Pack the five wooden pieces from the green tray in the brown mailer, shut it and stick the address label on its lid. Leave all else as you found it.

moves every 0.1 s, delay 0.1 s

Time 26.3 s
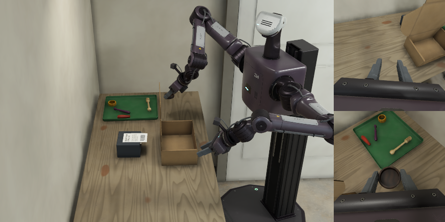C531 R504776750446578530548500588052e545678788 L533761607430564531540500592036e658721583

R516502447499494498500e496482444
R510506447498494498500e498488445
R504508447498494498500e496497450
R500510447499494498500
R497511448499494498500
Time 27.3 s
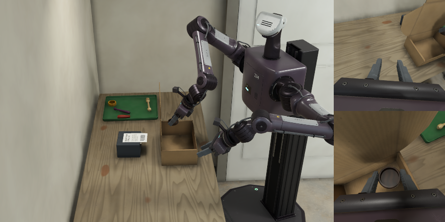C531 R505783700446582518531500595052e540680744 L533761607430564531540500592036e658721583

hold
R500500502
hold
hold
R501499501
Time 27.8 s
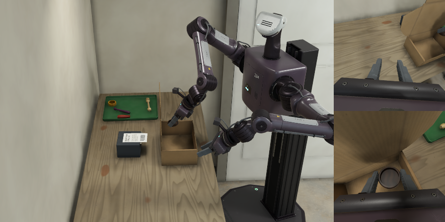C531 R505784700445582517531500595052e540680744 L533761607430564531540500592036e658721583

R501500501500500500505
R498509501e499504493
R495522501
R493532501
R492537500
R493535501
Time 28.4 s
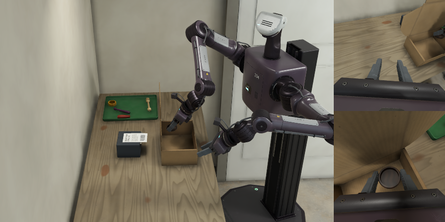C531 R503795699446582517531500595052e536687739 L533761607430564531540500592036e658721583

R496529501e487528496
R499522501e489525498
R500517502500500500511
R501510501
hold
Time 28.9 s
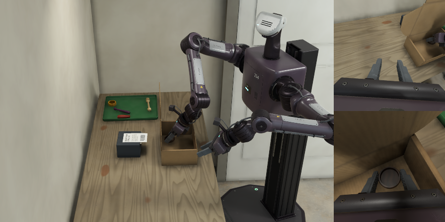C531 R501808700446582517531500595052e532697737 L533761607430564531540500592036e658721583

hold
hold
hold
hold
hold
